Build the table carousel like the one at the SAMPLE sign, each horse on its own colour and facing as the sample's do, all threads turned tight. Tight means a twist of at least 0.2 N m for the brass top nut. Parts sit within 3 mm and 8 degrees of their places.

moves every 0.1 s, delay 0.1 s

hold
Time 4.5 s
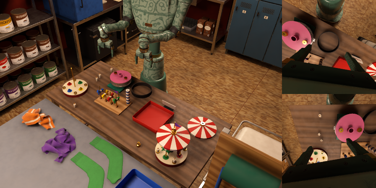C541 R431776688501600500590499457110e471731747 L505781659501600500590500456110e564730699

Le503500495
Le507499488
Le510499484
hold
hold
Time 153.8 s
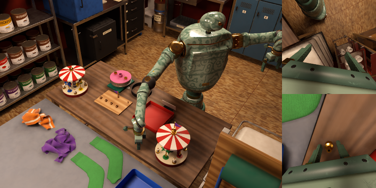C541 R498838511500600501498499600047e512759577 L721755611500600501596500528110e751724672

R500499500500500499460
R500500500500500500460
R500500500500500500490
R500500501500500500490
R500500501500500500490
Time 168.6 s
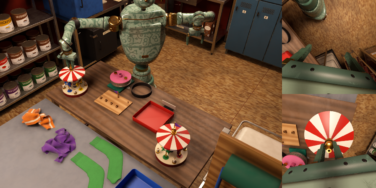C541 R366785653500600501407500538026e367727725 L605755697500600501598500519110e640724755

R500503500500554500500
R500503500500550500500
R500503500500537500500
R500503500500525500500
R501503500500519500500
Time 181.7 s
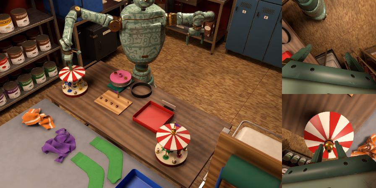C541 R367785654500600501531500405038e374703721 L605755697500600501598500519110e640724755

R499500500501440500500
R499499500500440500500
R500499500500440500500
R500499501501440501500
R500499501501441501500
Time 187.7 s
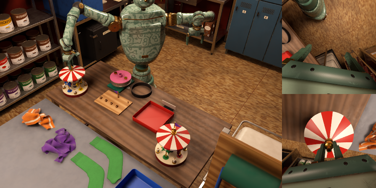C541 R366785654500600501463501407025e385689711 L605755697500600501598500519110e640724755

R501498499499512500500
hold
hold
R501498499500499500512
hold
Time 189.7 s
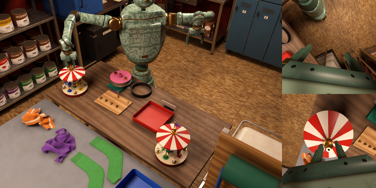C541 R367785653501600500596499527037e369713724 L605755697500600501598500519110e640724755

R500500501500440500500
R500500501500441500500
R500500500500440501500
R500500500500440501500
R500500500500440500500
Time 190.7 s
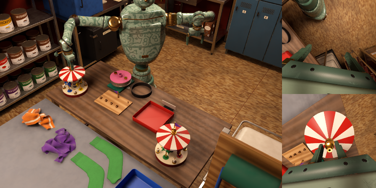C541 R367785653500600501430500571037e368721725 L605755697500600501598500519110e640724755

R500499500500440500500
R500500500499446500500
R500500500500466500500
hold
hold
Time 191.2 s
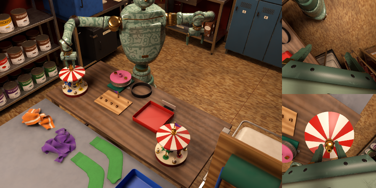C541 R367785653500600501400500494037e367722725 L605755697500600501598500519110e640724755

R500500501500501500462
hold
hold
hold
hold
R501500500500514500500
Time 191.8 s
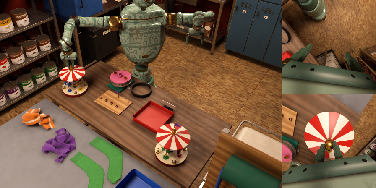C541 R367785653500600501400500495026e367722725 L605755697500600501598500519110e640724755

R501500500500535500500
R501499500499550500500
R501499500499555500500
R501499500500557499500
R502499500500556499500
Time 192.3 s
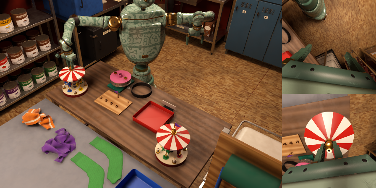C541 R366785653500600501428499570026e368720725 L605755697500600501598500519110e640724755

R502499500499556499500
R502499499499556500500
R502499499500547499500
R501499499500533499500
R501499498499523499500
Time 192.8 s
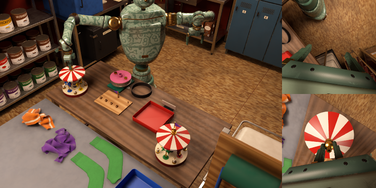C541 R366785653500600501502499600026e368717725 L605755697500600501598500519110e640724755

R501499498499519500500
R501499499499519500500
R501499499499519500500
R501499499499528500500
R501499498499543500500
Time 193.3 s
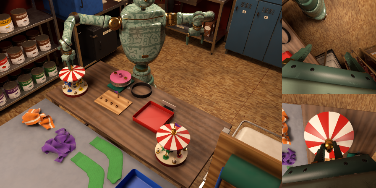C541 R366785654500600501537499593026e369715724 L605755697500600501598500519110e640724755

R501499498499552500500
R501499498499555500500
R500498499499547500500
R500498498499533500500
R500498498500522500500
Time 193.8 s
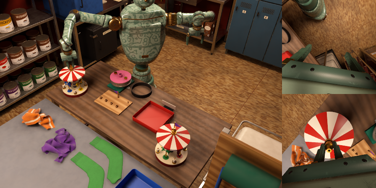C541 R366785654500600501596499529026e371709723 L605755697500600501598500519110e640724755

R500498499500519500500
R500498499499519500500
R500498499499519500500
R500498499499528500500
R500498498499542500500
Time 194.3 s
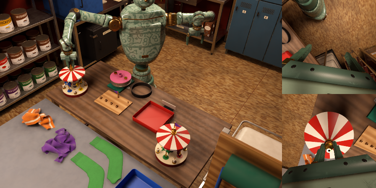C541 R366785654500600501600500491026e372705721 L605755697500600501598500519110e640724755

R500498498499552500500
R500498499499555499500
R500498499499556499500
R500498499499556500500
R500498499500555500500
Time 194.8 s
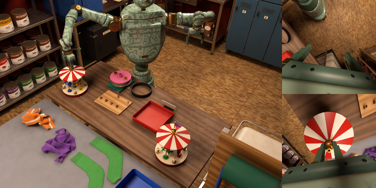C541 R366786654501600500548500412026e378695717 L605755697500600501598500519110e640724755

R500498499500555500500
R500498499500555500500
R500498499500555500500
R500498499500542500500
R500498499500520500500
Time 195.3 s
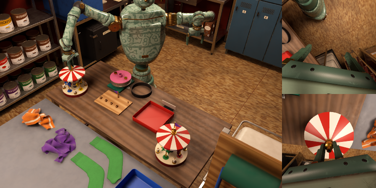C541 R366786654501600500462501408026e385688710 L605755697500600501598500519110e640724755

hold
R500498500
R500498500500499500512
hold
hold
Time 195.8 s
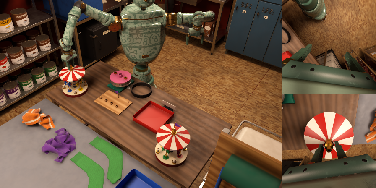C541 R366785654501600500453501412038e387687709 L605755697500600501598500519110e640724755

R500500501500484500500e489509511
R499501502500461500500e470528527
R499501501500446500500e467536530
R499501500500441501500
R500500500500440501500
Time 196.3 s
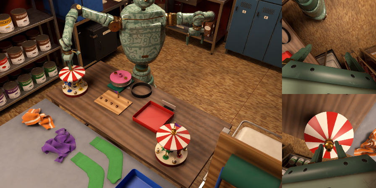C541 R366785654501600500509500400038e378696717 L604755697500600501598500519110e640724755

R501500500501440500500
R500500501501440500500
R499501501500440500500
R499500500500440501500
R500500500500440501500
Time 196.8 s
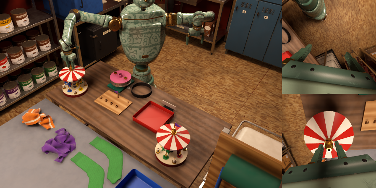C541 R366785653501600501596499474038e371710723 L605755697500600501598500519110e640724755

R501500501501441501500
R500500500500441500500
R500500500500440500500
R500500500500439500500
R500500501501440501500
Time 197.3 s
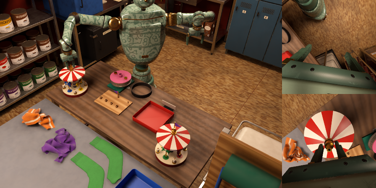C541 R366785653500600501568499573038e369716724 L605755697500600501598500519110e640724755

R500500500500440501500
R500500500500440500500
R500500501500441500500
R500499501500440500500
R500499500500440500500
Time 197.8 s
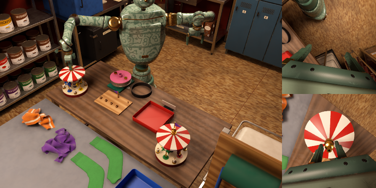C541 R366786653500600500477500597038e368719725 L605755697500600501598500519110e640724755

R500500500500440500500
R500500500500439501500
R500499500500439501500
R500499500501440500500
R500500501501455500500
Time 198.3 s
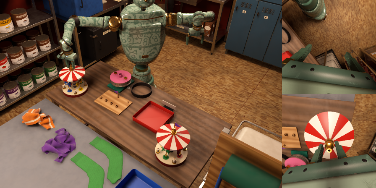C541 R366785653500600501401500513038e367722725 L605755697500600501598500519110e640724755

R500500500500479500500
hold
hold
R500500500500500500462
hold
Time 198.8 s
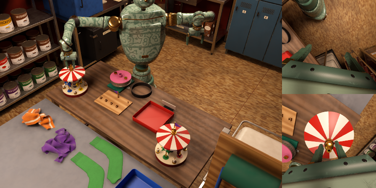C541 R366785653500600501400500495033e367723725 L605755697500600501598500519110e640724755

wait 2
R500500501500501500500
R500500500500515500500
R500500500500536500500
R500500500499550500500
R501499500499555500500
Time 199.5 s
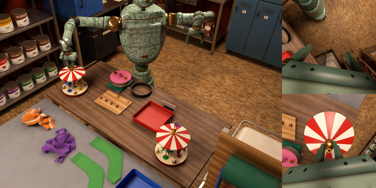C541 R366785653500600501402500518026e367722725 L605755697500600501598500519110e640724755

R501499500500556500500
R501499500500556500500
R501499500499555500500
R501499500499555500500
R502499499499546499500
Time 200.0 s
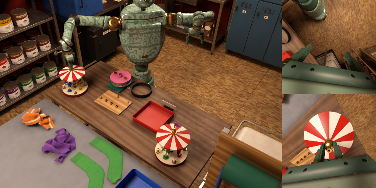C541 R366785653499600501463499593026e368719725 L605755697500600501598500519110e640724755

R502499499499532499500
R501499499499522499500
R501499499500519500500
R501499498500518500500
R501499499500518500500
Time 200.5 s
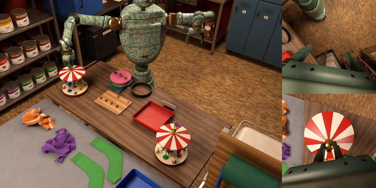C541 R366786654499600501524499597026e369716724 L605755697500600501598500519110e640724755

R501499499499528500500
R501499499499542500500
R501499499499552500500
R501499499499554500500
R501499498499546500500
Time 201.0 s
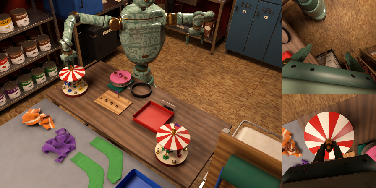C541 R366786654500600502574499567026e370713723 L605755697500600501598500519110e640724755

R500499498499532500500
R500499499499522500500
R500499499499518500500
R500499499499518500500
R500499498499518500500
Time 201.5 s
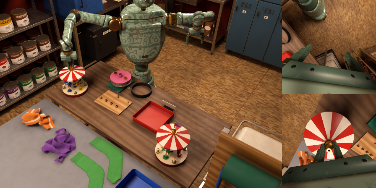C541 R366786654500600502599500515026e371708722 L605755697500600501598500519110e640724755

R500499499499528500500
R500499499499542500500
R500499499499552500500
R500498498499555500500
R500498498499555500500
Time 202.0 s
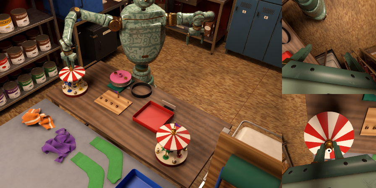C541 R366786654501600501589500455026e374702720 L605755697500600501598500519110e640724755

R500498498499556500500
R500499499499556500500
R500500500500498500500
hold
hold
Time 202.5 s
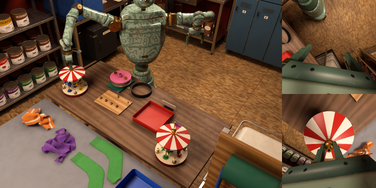C541 R366786654500600501546501411026e378697717 L605755697500600501598500519110e640724755

hold
hold
R501500499500509500500
R501500499500518500500
R501500500500523500500
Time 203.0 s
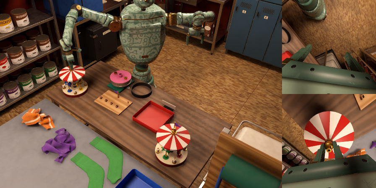C541 R366786654500600501541501409026e378695716 L605755697500600501598500519110e640724755

R501500500500523500500e502497499
R500500500500515500500
hold
hold
hold
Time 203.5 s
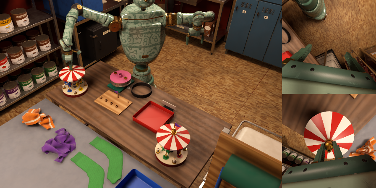C541 R366786654500600501517501402025e379695715 L605755697500600501598500519110e640724755

R500500499499510500500
R500500499499518500500e502498499
R500500500500515500500
hold
hold
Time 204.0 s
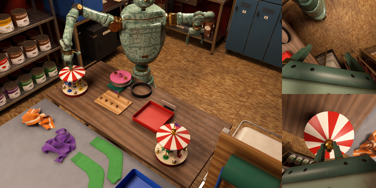C541 R366786654500600501501501400025e380694715 L605755697500600501598500519110e640724755

hold
R500500500500508500500e498502502
R500500500500513500500e496504503
R500500500500511500500
hold
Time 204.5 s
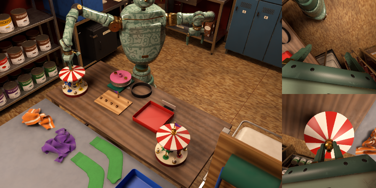C541 R366786654500600501492501400026e379695716 L605755697500600501598500519110e640724755

hold
hold
hold
R500500500500501500515
hold
hold
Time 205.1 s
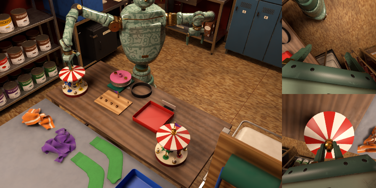C541 R366786654500600501487501401041e379695715 L605755697500600501598500519110e640724755

hold
R500495500
R500488500
R500475500499500499495e501494510
R500460501e500493515
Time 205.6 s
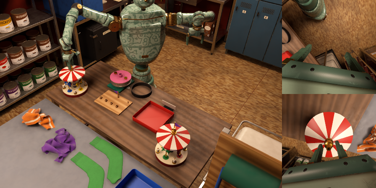C541 R366783654500600501487501401041e379694716 L605755697500600501598500519110e640724755

R500449501500500500475e502490516
R500444501e503490513
R500446501501500500460e503493510
R500452500e501497507
R500463500e501498503
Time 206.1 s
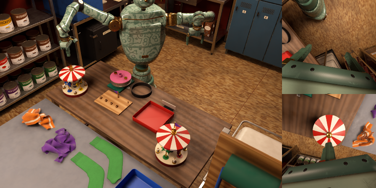C541 R366756654501600501487501401000e380689723 L605755697500600501598500519110e640724755

R500475500
R500487500
R500495500
hold
hold
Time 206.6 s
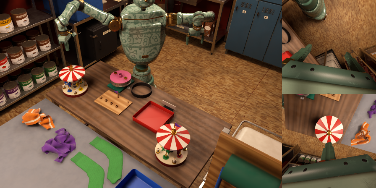C541 R366747653501600501487501401000e381688724 L605755697500600501598500519110e640724755

hold
hold
hold
Re504494499
R500499500e510487498
Re510488497
